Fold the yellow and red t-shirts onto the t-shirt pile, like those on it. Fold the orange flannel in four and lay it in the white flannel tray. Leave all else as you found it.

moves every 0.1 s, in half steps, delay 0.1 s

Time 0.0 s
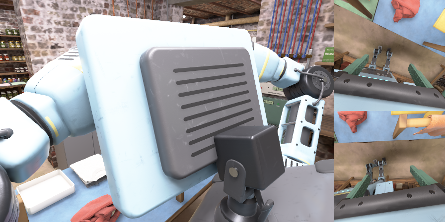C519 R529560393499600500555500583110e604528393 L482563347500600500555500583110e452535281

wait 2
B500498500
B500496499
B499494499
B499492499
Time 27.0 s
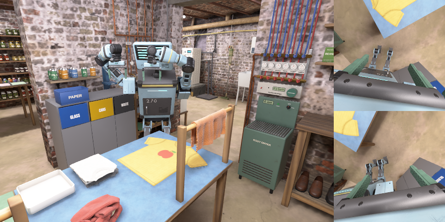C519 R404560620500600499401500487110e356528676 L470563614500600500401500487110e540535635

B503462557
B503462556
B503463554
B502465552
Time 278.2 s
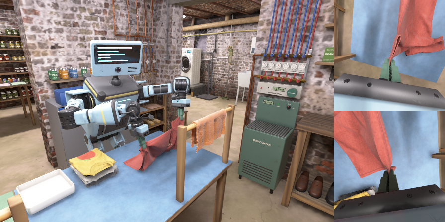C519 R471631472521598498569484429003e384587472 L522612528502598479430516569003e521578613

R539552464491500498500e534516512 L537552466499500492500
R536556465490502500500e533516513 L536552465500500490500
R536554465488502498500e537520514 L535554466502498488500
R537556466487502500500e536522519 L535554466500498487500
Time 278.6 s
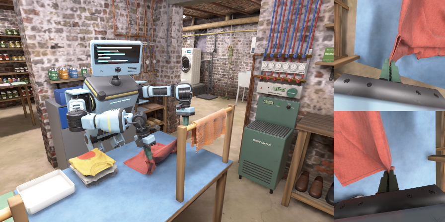C519 R479643464521597491569479430003e392591475 L530624520509598480430521569003e518583606

R536552467486502502500 L533550468501498486500
R530542472487502500500 L528542474500498487500
R521532481490502500500 L519530482500500490500
R509516492 L510516490
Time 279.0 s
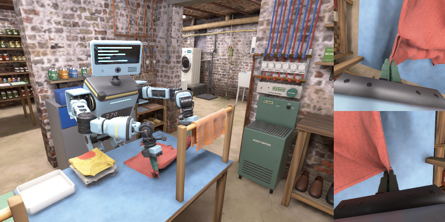C519 R486654457520596482568474432003e400595479 L537634513518596480432526568003e515587600

L501504496500500497500
R500500500
L500498500
R500500500
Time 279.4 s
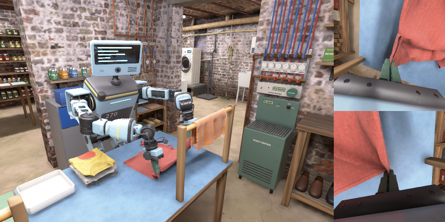C519 R487655457520596481568473432003e400596479 L537635512520596481432528568003e515587599

hold
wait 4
R501502498498498499500 L507508498498498499500
R501506498 L515516494495498496500
R501510498498498499500 L522528492494498495500
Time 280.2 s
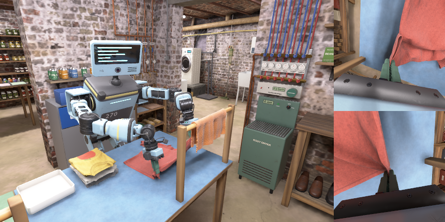C519 R487655457520596481568472433003e400596479 L538636512520596480432529567003e515588599

R502510497496498499500 L527534488491496493500
R504512495496498499500 L528536487491496493500
R504512498498498499500 L527536488491496493500
R504512498498496499500 L527538488491496493500
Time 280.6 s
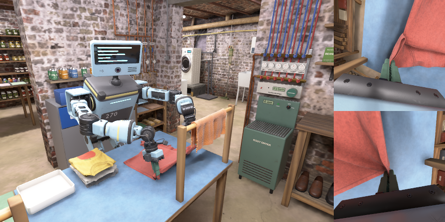C519 R487657456521595479569470434003e400597479 L543643510525594475432535564003e515591599

R505510497497496498500 L527540488491496493500
R504510495497498498500 L524540489492498494500
R502512497497498498500 L523540490492498494500
R502512497497498498500 L523540490492496494500
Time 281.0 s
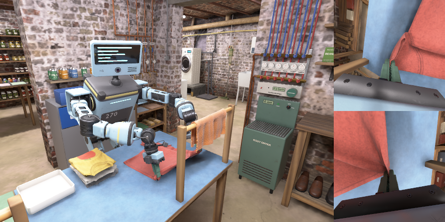C519 R488660455523595477570468437003e400599480 L550652507531590469432544559003e514598598

R502510497497498498500 L522540492492496494500
R502508497497498500500 L518532494494498495500
R501506498497498500500 L511524496495500496500
L505510497
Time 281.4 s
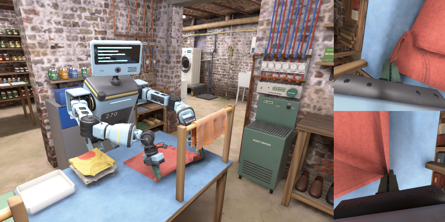C519 R489662455524594476571466438003e400600480 L554660505534587466433548556003e513602598

hold
hold
hold
hold
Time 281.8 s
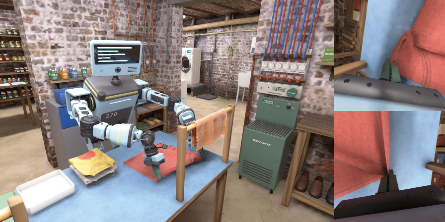C519 R489662455524594476571466439003e400600480 L554661505535587465433550555003e513603598

hold
R501500498500500500510 L500500500500500500505
R501500498500500500505 L503500500
R502500497498500499505 L504500498498500499511
R505500497498500496500 L504500495497500498500
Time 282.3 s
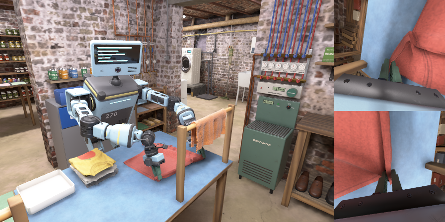C519 R489662454524594475571465439008e400600480 L555661505535587464433550555013e513603597

R507500495498500496507 L507500495497500498505
R505498494 L507500495498500496500
R504498495498500499500
L501500498
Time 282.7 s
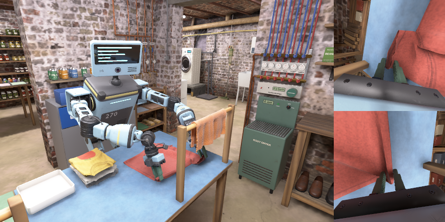C519 R490662453526593474570463439022e400600480 L556661504537585463434553554022e513604597

hold
hold
hold
R500482500502500501504 L500484500500500500504
R497462500502500504509 L499468502502500504509
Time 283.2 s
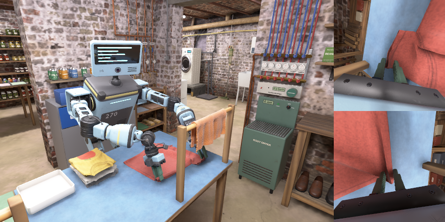C519 R490662453527593474570463439022e400600480 L556661503537585463434553554022e513604597

R496442502503500505500 L495446506505500507500
R491434508506500505500e498460496 L490432510508500506500e506456502
R480438515506500505500 L471430520511502509500e512452514
R469450524507502508504 L454440532511502512504e518460529
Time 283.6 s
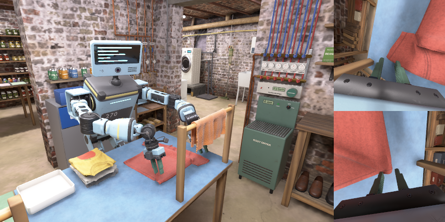C519 R489649454523595477571467438031e399592479 L554648505534588466432547557031e515595599

R464460530507502508500 L446450539511502512500e520466533
R461464533508502506500 L441454542511502509500
R458468533506502505500 L438458546509502507500
R457470535506502505503 L437458544508502509503
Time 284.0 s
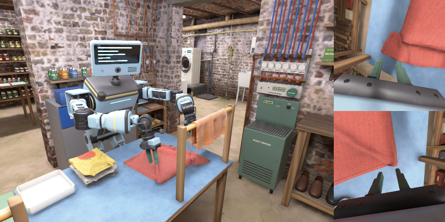C519 R482641460519596481572473436035e394588476 L543638513527592473431539561035e518589604

R457474535506500505500 L436464546508502509500
R457478535505500507500 L434470547509502507500
R456484536505502507500 L432476548511502509500e509482525
R456488536506502505500e467488490 L429484548510502510500e507482523
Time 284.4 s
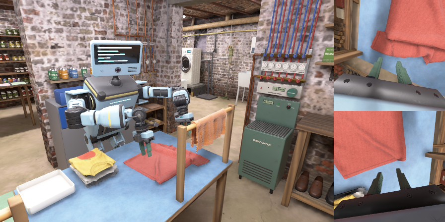C519 R471634469515598485572479434038e385585472 L527629525521595479430530565038e522584613

R453492537509500505500 L426492548507502513500e509494527
R455496538510500503503 L423498546505502517503e509500530
R453504540513500503500 L421504545505502517500
R456500539512500502500 L422500540503502515500
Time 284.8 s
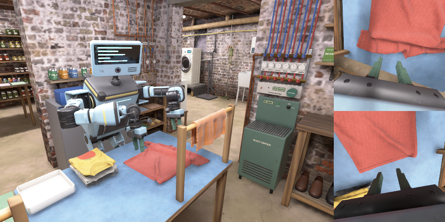C519 R462633476512599491572485433040e379584471 L513628534513598483429521567041e523583618

R455502538512500502500 L418504539503502515500
R455500538512500502500 L419500538503502515500
R455500538512498502500 L419500535503504515500e502500507
R457500538512498502500 L418500532503504515500e502502504
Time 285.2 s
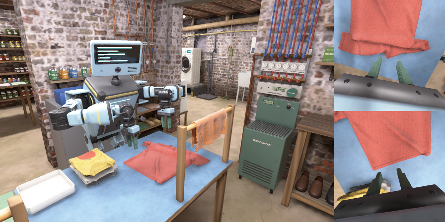C519 R452633485512599499572491432041e371585469 L496628543502599485428512568041e524585622

R457502535510500503500 L418500532503502515500e502506501
R459500536510500503500 L421500532502502514500e498502496
R465500531509500502500 L435500527501502511500
R475500521507500501500 L452500518501502508500
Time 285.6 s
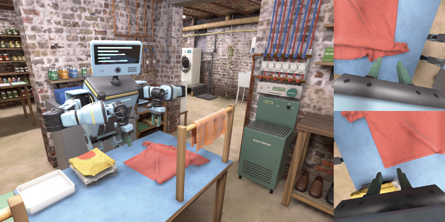C519 R442633494510599508573498432041e362587467 L476628551491599487429503570041e524585622

R487502510 L475502509
L493500502
hold
hold
